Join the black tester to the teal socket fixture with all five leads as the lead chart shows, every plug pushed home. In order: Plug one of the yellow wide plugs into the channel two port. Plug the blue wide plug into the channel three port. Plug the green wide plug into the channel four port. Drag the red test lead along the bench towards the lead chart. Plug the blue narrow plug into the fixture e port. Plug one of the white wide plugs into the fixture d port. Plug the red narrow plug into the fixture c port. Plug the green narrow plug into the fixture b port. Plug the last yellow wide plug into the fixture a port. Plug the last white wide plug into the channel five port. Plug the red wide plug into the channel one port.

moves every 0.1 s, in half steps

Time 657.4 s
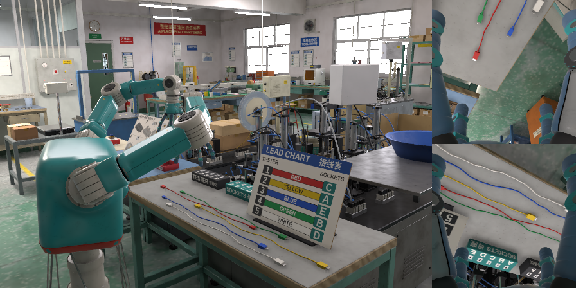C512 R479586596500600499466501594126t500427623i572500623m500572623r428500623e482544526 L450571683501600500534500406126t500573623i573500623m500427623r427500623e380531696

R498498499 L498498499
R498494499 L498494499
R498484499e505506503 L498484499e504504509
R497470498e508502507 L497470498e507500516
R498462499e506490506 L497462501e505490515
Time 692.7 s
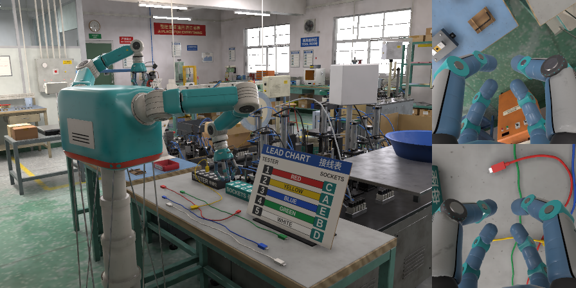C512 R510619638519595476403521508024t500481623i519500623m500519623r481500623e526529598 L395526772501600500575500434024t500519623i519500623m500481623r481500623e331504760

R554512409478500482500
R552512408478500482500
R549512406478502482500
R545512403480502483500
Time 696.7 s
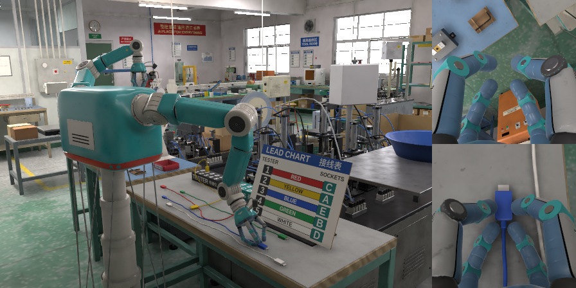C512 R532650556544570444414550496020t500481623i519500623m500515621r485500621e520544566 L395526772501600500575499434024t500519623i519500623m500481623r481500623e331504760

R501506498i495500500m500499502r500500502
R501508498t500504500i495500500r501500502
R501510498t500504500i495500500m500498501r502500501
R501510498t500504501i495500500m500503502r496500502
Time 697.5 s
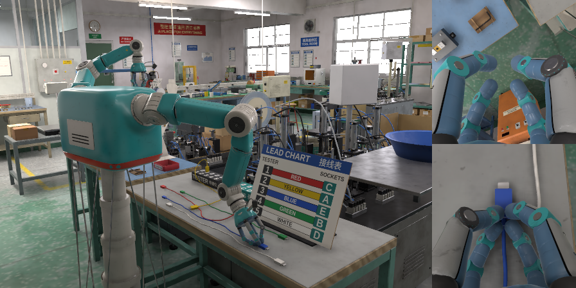C512 R532651557544570443414551496006t500491624i511500625m500510621r489500621e520545566 L395526772501600500575499434024t500519623i519500623m500481623r481500623e331504760

Rt500502499i495500498m500502501r498500501
Rt500508495i487500493m500493497r506500498
hold
hold
R499506497
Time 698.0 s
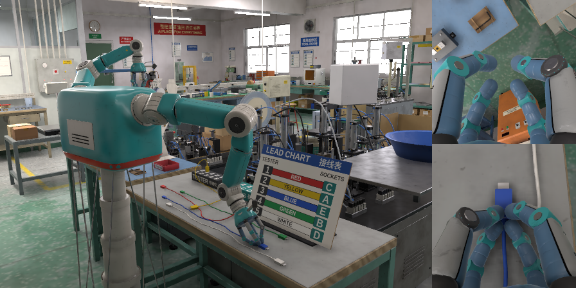C512 R532651556544569443414551495005t500491624i511500624m500510621r490500621e521545566 L395526772501600500575499434024t500519623i519500623m500481623r481500623e331504760

R499500497
R499494497
R501486498
R500476500r507500497
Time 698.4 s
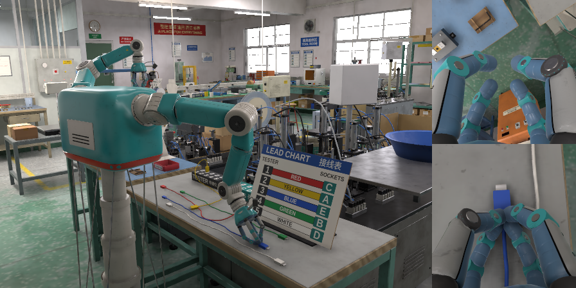C512 R533649556543570444414550496001t500495622i507500623m500509621r489500622e520543565 L395526772501600500575500434024t500519623i519500623m500481623r481500623e331504760

R500468500t500505498i488500494m500493497r508500496
R498464499t500506497i487500493m500492496r509500495
R498464499i486500492m500490495r510500494
R498476499t500507496i485500491m500489494r512500494
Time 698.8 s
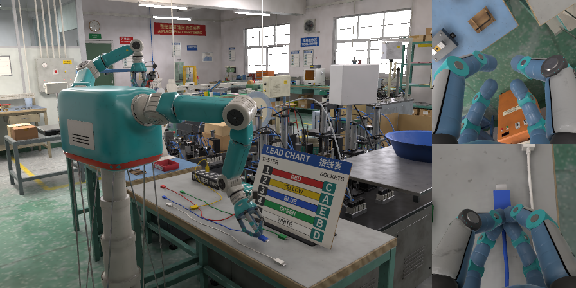C512 R532642556543570444414550496000t500495622i507500623m500509622r490500622e519537562 L395526772501600500575500434024t500519623i519500623m500481623r481500623e331504760

Rt500508495i484500490m500488493r513500493
Rt500509494i482500489m500487492r514500492
Rt500510494i481500488m500485491r515500491
R498492503502500501500t500510493i480500487m500484490r516500490
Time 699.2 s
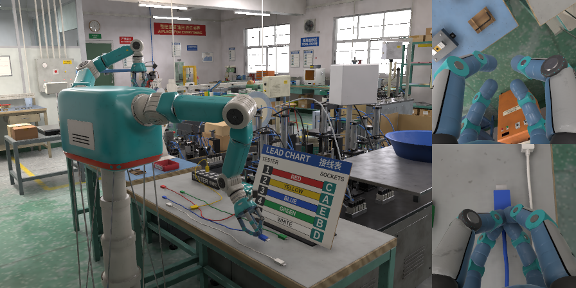C512 R532642556543571444413550496000t500496621i507500623m500509622r490500622e519536561 L395526772501600500575500434024t500519623i519500623m500481623r481500623e331504760

R488464528509500505500t500511493i479500486m500483489r517500489
R475436555516500512500t500512492i478500485m500482488r519500488
R470424568518500516500i477500484m500481487r520500487
R473426575517500518500t500513491i476500482m500480486r521500486
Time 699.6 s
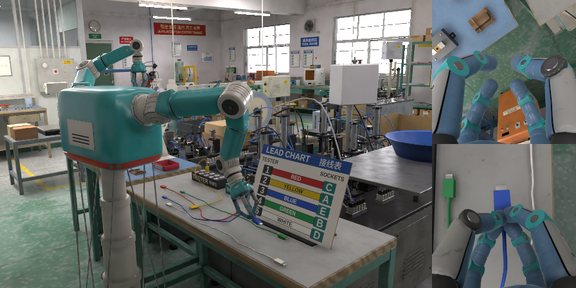C512 R527628569536580453409542501000t500497621i507500623m500509622r490500622e515526556 L395526772501600500575500434024t500519623i519500623m500481623r481500623e331504760

R483434581516500517500i475500481m500479485r522500485
R490440588517500515500t500514490i474500480m500478484r523500484
R495446593517502515500t500515490i473500479m500477483r524500483
R497450597517502515500t500515489i472500478m500476482r525500482
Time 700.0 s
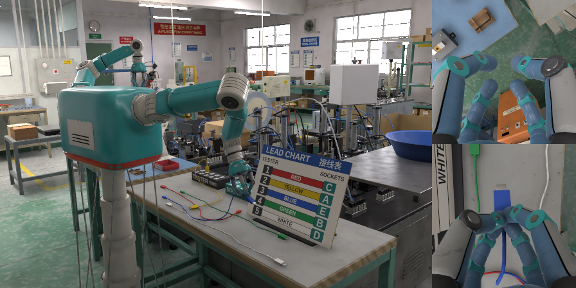C512 R525616589526589463405531506000t500498621i506500623m500509622r490500622e513520555 L395526772501600500575500434024t500519623i519500623m500481623r481500623e331504760

R492454596517500515500
R483456596515500514500
R475458595515500514500
R466464594517500515500
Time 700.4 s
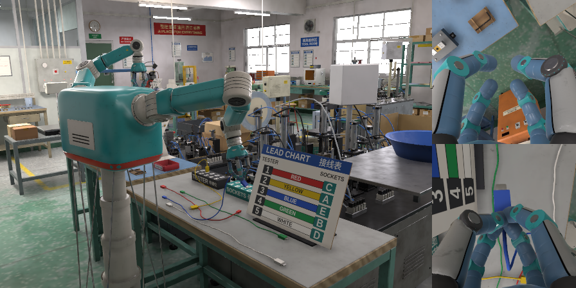C512 R521607611516595474402519509000t500498620i506500623m500509622r490500622e517518562 L395526772501600500575500434024t500519623i519500623m500481623r481500623e331504760

R457474593517500515500
R449484591516500512500e523498559
R443492589516500512500e522500563
R438494586515500514500e521506562
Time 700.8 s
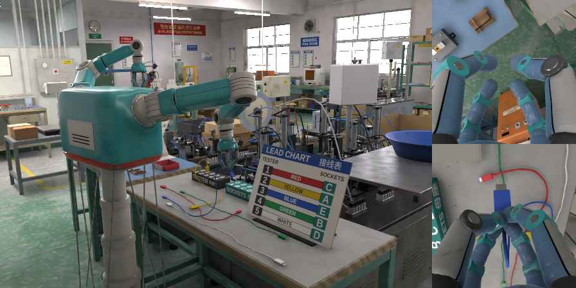C512 R509605632507599486401508511000t500498620i506500623m500509622r490500622e522519575 L395526772501600500575500434024t500519623i519500623m500481623r481500623e331504760

R433496583517500515500e517510564
R430498579517500515500
R427498577517500515500
R423498575517500515500
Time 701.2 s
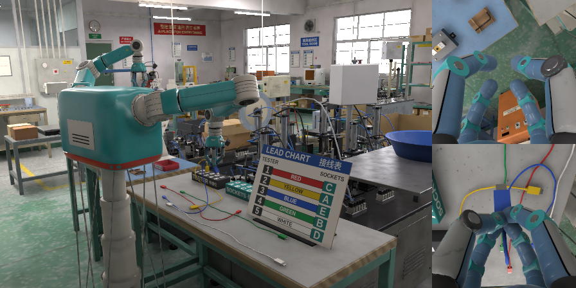C512 R493605650496600497401496511000t500498620i506500623m500509622r490500622e525521590 L395526772501600500575500434024t500519623i519500623m500481623r481500623e331504760

R422498569519500514500
R422498569519500514500
R431500575520500517500e498520560
R445504586522500518500
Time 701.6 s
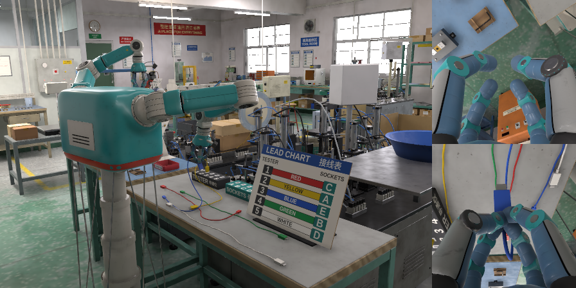C512 R477605667484598512402483510000t500498620i506500623m500509622r490500622e525526604 L395526772501600500575500434024t500519623i519500623m500481623r481500623e331505760

R473506594523500519500t500516488i470500476m500474480r526500480
R498510599523500519500t500518486i468500472m500471476r529500477
R514512600523500519500t500520483i465500467m500469472r532500472
R523512601523500519500t500521482i464500465m500467470r533500471
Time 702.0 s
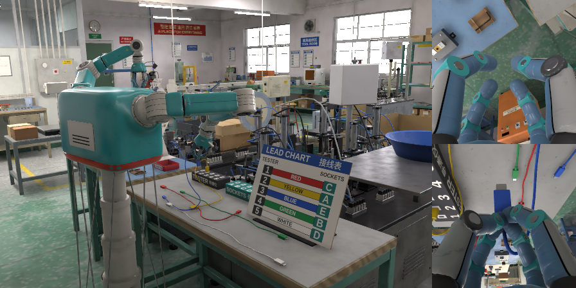C512 R477608689470591528406467505000t500499620i506500623m500509622r490500622e525534613 L395526772501600500575500434024t500519623i519500623m500481623r481500623e332505760

R527514601523500519500
R527514601522502518500t500520483e486548538
R527514597521502515500
R527516594519500514500
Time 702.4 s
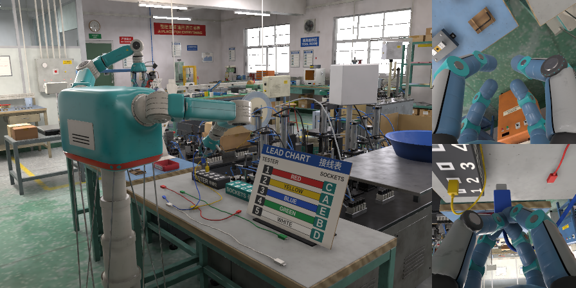C512 R483612712458581542411454500000t500499620i506500623m500509622r491500622e521546621 L395526772501600500575500434024t500519623i519500623m500481623r481500623e331504760

R528526585516500512500
R529532579512502507500
R531536568507502504500
R530538558
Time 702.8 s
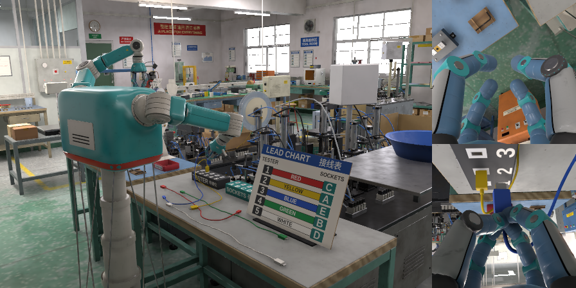C512 R489619730454575548414449496000t500499620i506500623m500508622r491500621e513559633 L395526772501600500575500434024t500519623i519500623m500481623r481500623e331504760

R523542542
R517540529
R509524515
hold
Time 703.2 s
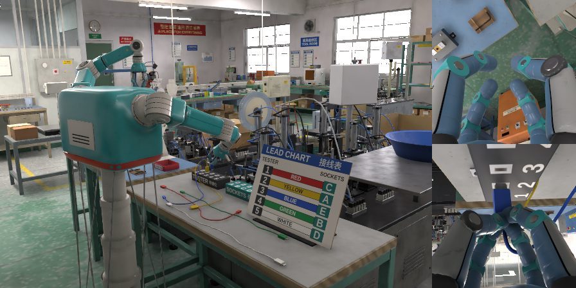C512 R492626735454575548414449497000t500499620i506500623m500508622r491500621e504565642 L395526772501600500575500434024t500519623i519500623m500481623r481500623e331504760

hold
hold
hold
hold
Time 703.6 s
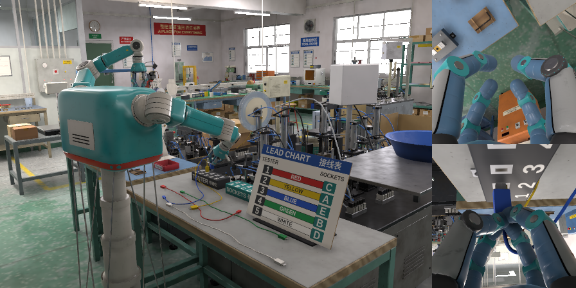C512 R492626735454575548414450497000t500499620i506500623m500508622r491500621e504565642 L395526772501600500575500434024t500519623i519500623m500481623r481500623e331504760

R499496497
hold
hold
hold
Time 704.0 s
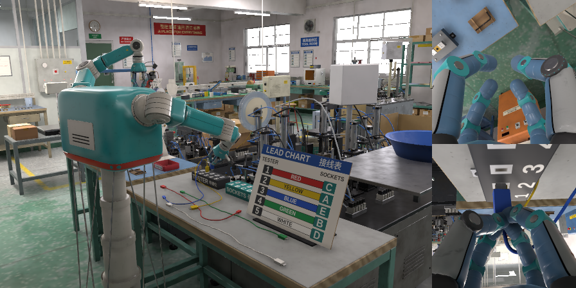C512 R493626735454575548414450497000t500499620i506500623m500508622r491500621e505564641 L395526772501600500575500434024t500519623i519500623m500481623r481500623e331504760

R500496496 B500500501
R503496495 L497498498 B500500504
R504498493 L491498499500498500500 B500500508
R505498491500502500500 L484496499500496500500 B500500513
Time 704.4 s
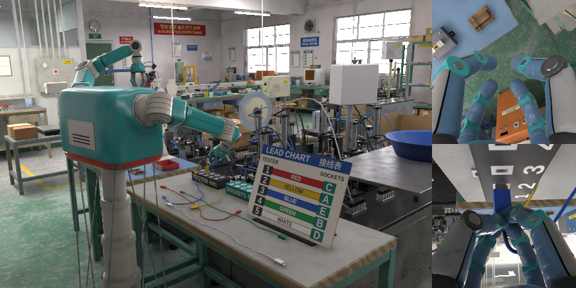C512 R493626735454575548414450496000t500499620i506500623m500508622r491500621e505564641 L393526772500600500576500435024t500519623i519500623m500481623r481500623e330504759

R505496489 L478496498 B500500517
R509496487500504500500e512492489 L479496496500498500500 B500501520
R517496482500506500500 L482498498500496500500 B500502521
R519496479500506500500 L487498501 B500503521
